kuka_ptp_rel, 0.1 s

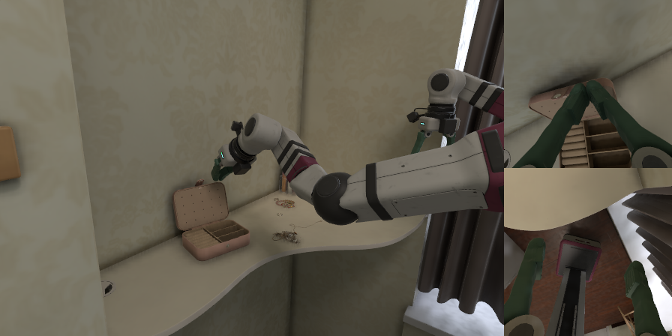R joints 88 -2 32 -163 113 -153, 541 38 201, 0 0 -100, 0 -100 0, 100. L joints 37 51 66 22 -65 22, 584 614 164, 61 46 -65, 52 -85 -11, 0. Torso joints 718. Camera -214 614 402, 96 -11 -27, -11 -99 1

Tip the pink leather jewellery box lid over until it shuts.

R: PTP_REL {A1 0.02, A2 0.01, A3 -0.06, A4 0.01, A5 -0.03, A6 -0.02}
L: PTP_REL {A1 2.37, A2 -1.16, A3 -5.00, A4 -1.63, A5 3.24, A6 -0.83}
